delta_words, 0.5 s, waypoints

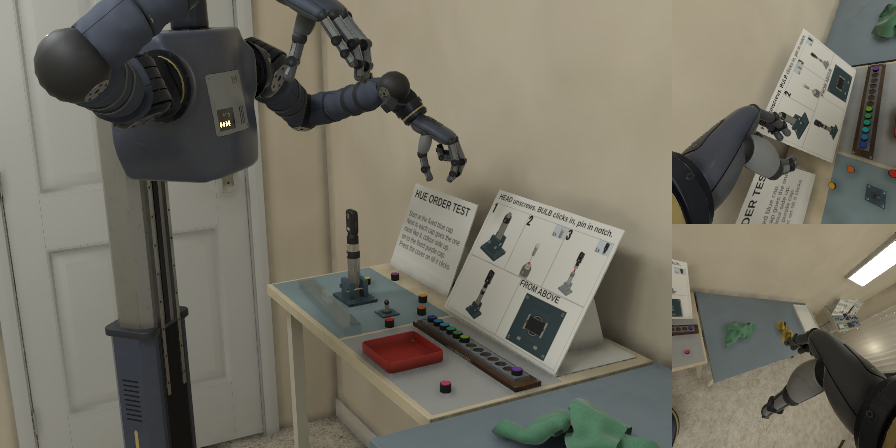R -18 101 1238, 0 100 0, 92 0 -39, 96, tips 15 -12 123, 21 106 124, 4 106 125, -13 107 122, -28 104 102. L 215 390 1881, 1 100 -1, -94 2 35, 33, tips 15 -23 124, 24 -70 125, 6 -71 125, -10 -40 66, -21 -40 59. Base. Camera 705, -1 25 97, 100 4 0

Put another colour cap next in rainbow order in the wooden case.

R right 0 tipaway 0 L left 81 down 112 away 128 tipaway 1 cw 12 open 1t500501500i500499500m500499500r500500500l500500499 B500500500
